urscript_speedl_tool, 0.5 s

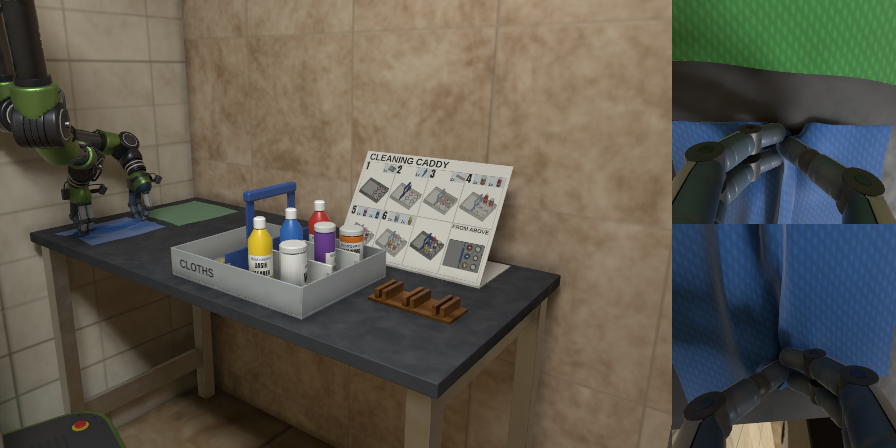R -750 468 1616, 0 100 0, 78 0 -62, 0, tips 0 -5 143, 12 5 145, -12 9 146. L -625 469 1780, 0 100 0, 78 0 -63, 0, tips 0 5 143, 12 -8 145, -12 -8 145. Base. Camera 489, 0 26 96, 100 0 0

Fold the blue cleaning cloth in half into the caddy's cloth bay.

speedl(in_tool([-0.001, -0.001, -0.045, 0.00, 0.00, 0.00]), a=5) # right
rq_move(255) # right
set_thumb([0.000, 0.002, 0.000]) # right
set_index([0.000, -0.003, -0.001]) # right
set_middle([0.000, -0.002, 0.000]) # right
speedl(in_tool([0.000, 0.000, -0.047, 0.00, -0.01, 0.00]), a=5) # left
rq_move(255) # left
set_thumb([0.000, 0.000, 0.000]) # left
set_index([0.000, 0.000, 0.000]) # left
set_middle([0.000, 0.000, 0.000]) # left
set_base([0.000, 0.000, 0.000])
